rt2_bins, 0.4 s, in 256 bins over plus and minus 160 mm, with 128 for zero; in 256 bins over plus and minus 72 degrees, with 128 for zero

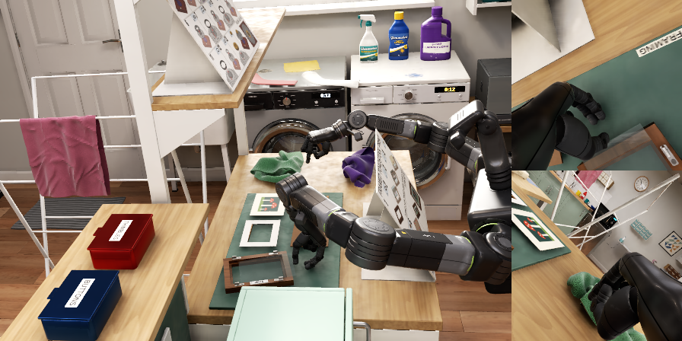R 747 -300 74, 43 22 -88, 71 52 47, 0, tips 22 44 81, 17 48 125, 6 43 75, -10 40 66, -23 39 60. L 574 241 30, 37 21 -90, 79 44 43, 19, tips 15 -30 124, 23 -64 126, 6 -64 125, -10 -40 66, -22 -39 59. Base. Camera 52 1511 975, 41 -81 -43, -91 -41 -9

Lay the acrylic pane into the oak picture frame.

0 128 128 128 128 128 128 255 128 128 128 128 128 128 128 128 128 128 128 128 128 128 128 137 133 129 128 128 128 203 128 128 128 128 128 128 128 128 128 128 128 128 128 128 128 128 128 128
